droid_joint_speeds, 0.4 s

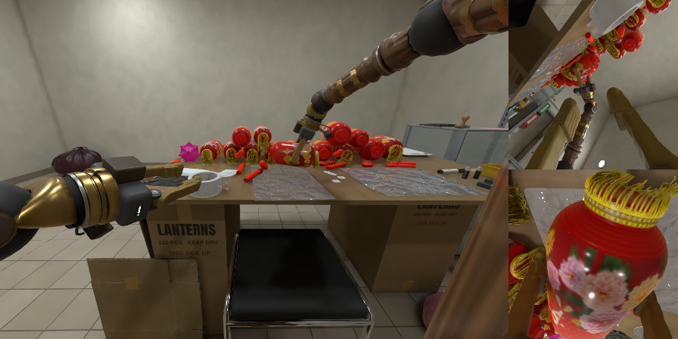R joints 128 66 17 61 139 44 117, 500 -653 82, 41 2 -91, -50 84 -20, 96. L joints 49 12 110 96 54 19 154, 455 -194 122, 28 -95 -14, 91 22 36, 35. Torso joints 273. Head -46 18. Camera 152 -67 240, 66 -68 -32, -72 -70 1

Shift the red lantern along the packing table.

[-0.25, -0.11, 0.12, -0.31, 0.06, 0.16, 0.61, 0.13, 0.00, 0.00, 0.00, 0.00, 0.00, 0.00, 0.00, 0.65, 0.001, 0.00, 0.00]
